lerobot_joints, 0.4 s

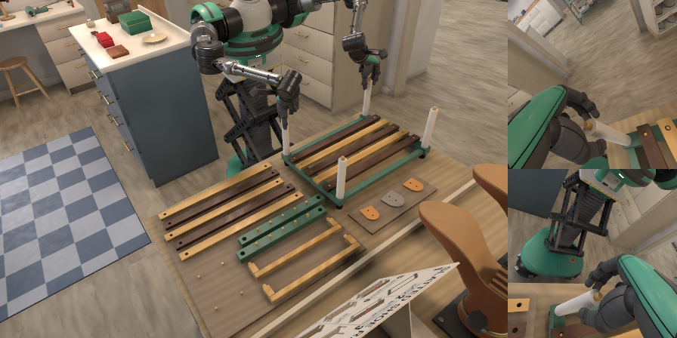R joints 98 28 -96 49 125 -110 -123, 534 -199 190, -1 0 -100, -86 51 1, 32, tips 15 23 124, 23 70 126, 6 71 126, -10 40 66, -21 39 59. L joints 113 25 -115 80 90 -108 150, 536 202 189, -1 1 -100, 21 -98 -1, 32, tips 15 -23 125, 24 -70 125, 6 -70 125, -10 -41 66, -22 -39 59. Torso joints 247. Base. Camera 1360 -763 839, -68 35 -65, 53 84 -11
{"right_j1.pos": 98.4, "right_j2.pos": 27.6, "right_j3.pos": -95.8, "right_j4.pos": 48.9, "right_j5.pos": 124.9, "right_j6.pos": -109.6, "right_j7.pos": -123.5, "right_grip.pos": 33, "right_thumb_x.pos": 14.7, "right_thumb_y.pos": 23.4, "right_thumb_z.pos": 124.4, "right_index_x.pos": 23.5, "right_index_y.pos": 69.9, "right_index_z.pos": 125.5, "right_middle_x.pos": 6.4, "right_middle_y.pos": 70.6, "right_middle_z.pos": 125.5, "right_ring_x.pos": -9.6, "right_ring_y.pos": 40.1, "right_ring_z.pos": 65.8, "right_little_x.pos": -21.0, "right_little_y.pos": 39.0, "right_little_z.pos": 59.4, "left_j1.pos": 112.6, "left_j2.pos": 24.9, "left_j3.pos": -114.9, "left_j4.pos": 79.6, "left_j5.pos": 89.9, "left_j6.pos": -108.5, "left_j7.pos": 150.5, "left_grip.pos": 33, "left_thumb_x.pos": 15.0, "left_thumb_y.pos": -22.8, "left_thumb_z.pos": 124.6, "left_index_x.pos": 23.8, "left_index_y.pos": -69.8, "left_index_z.pos": 124.9, "left_middle_x.pos": 6.3, "left_middle_y.pos": -69.9, "left_middle_z.pos": 125.1, "left_ring_x.pos": -9.9, "left_ring_y.pos": -40.5, "left_ring_z.pos": 66.2, "left_little_x.pos": -21.6, "left_little_y.pos": -39.0, "left_little_z.pos": 59.2, "t1.pos": 246.8, "forward.pos": 0.0, "left.pos": 0.0, "turn_left.pos": 0.0}

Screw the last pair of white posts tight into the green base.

{"right_j1.pos": 98.4, "right_j2.pos": 27.3, "right_j3.pos": -95.9, "right_j4.pos": 48.3, "right_j5.pos": 124.7, "right_j6.pos": -109.7, "right_j7.pos": -123.6, "right_grip.pos": 33, "right_thumb_x.pos": 14.7, "right_thumb_y.pos": 23.1, "right_thumb_z.pos": 124.4, "right_index_x.pos": 23.4, "right_index_y.pos": 69.5, "right_index_z.pos": 125.5, "right_middle_x.pos": 6.4, "right_middle_y.pos": 70.5, "right_middle_z.pos": 125.6, "right_ring_x.pos": -9.6, "right_ring_y.pos": 40.1, "right_ring_z.pos": 65.5, "right_little_x.pos": -21.6, "right_little_y.pos": 39.1, "right_little_z.pos": 58.9, "left_j1.pos": 112.5, "left_j2.pos": 24.9, "left_j3.pos": -114.9, "left_j4.pos": 79.5, "left_j5.pos": 89.8, "left_j6.pos": -108.3, "left_j7.pos": 150.3, "left_grip.pos": 33, "left_thumb_x.pos": 15.2, "left_thumb_y.pos": -22.4, "left_thumb_z.pos": 124.5, "left_index_x.pos": 23.7, "left_index_y.pos": -69.2, "left_index_z.pos": 124.9, "left_middle_x.pos": 6.3, "left_middle_y.pos": -69.9, "left_middle_z.pos": 125.1, "left_ring_x.pos": -9.9, "left_ring_y.pos": -40.5, "left_ring_z.pos": 66.3, "left_little_x.pos": -21.3, "left_little_y.pos": -38.6, "left_little_z.pos": 58.9, "t1.pos": 246.8, "forward.pos": -0.1, "left.pos": 0.0, "turn_left.pos": 0.0}
